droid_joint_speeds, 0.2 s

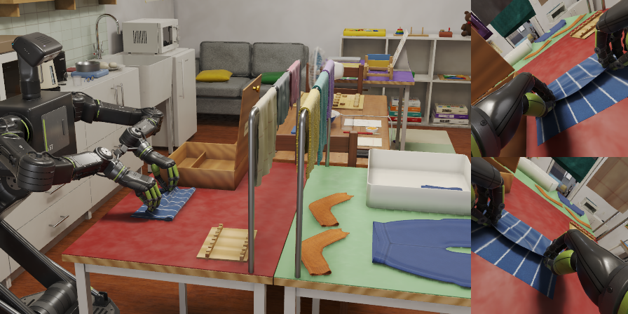R joints 84 44 -100 127 -155 72 -85, 472 -92 808, 23 13 -96, 97 7 24, 0, tips 15 43 123, 21 55 125, 4 55 124, -12 51 122, -27 53 109. L joints 71 38 -86 126 22 -81 88, 473 63 810, 25 -13 -96, -96 6 -26, 0, tips 15 -43 123, 21 -54 125, 4 -53 124, -13 -50 121, -27 -52 109. Torso joints 289. Base. Camera 1137 -1747 1527, -22 93 -30, 97 22 -1

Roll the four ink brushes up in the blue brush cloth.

[0.00, 0.00, 0.00, 0.00, 0.00, 0.00, 0.00, 1.00, 0.003, -0.006, -0.001, 0.000, 0.000, 0.000, 0.000, 0.000, 0.000, 0.000, 0.000, 0.000, 0.000, 0.008, 0.000, 0.00, 0.00, 0.00, 0.00, 0.00, 0.00, 0.00, 1.00, -0.002, 0.011, 0.002, 0.001, -0.005, 0.001, 0.000, 0.000, 0.000, 0.000, -0.008, 0.003, -0.003, -0.008, 0.000, 0.000, 0.000, 0.000, 0.00]
